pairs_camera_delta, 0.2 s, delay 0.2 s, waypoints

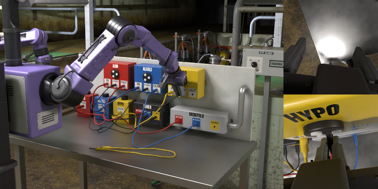R 177 -7 1860, 30 70 65, 85 11 -51, 11. L -466 -75 1982, 14 94 30, 55 18 -81, 94. Base. Camera 610, 0 -98 -22

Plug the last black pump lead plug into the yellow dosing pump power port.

R: position x=-1 y=-1 z=+0 rotation rx=-0.1 ry=+0.0 rz=-0.1 grip=-11 | L: position x=+0 y=+0 z=+0 rotation rx=+0.0 ry=-0.5 rz=-0.2 | base forward=+0 left=+0 turn_left=+0.0
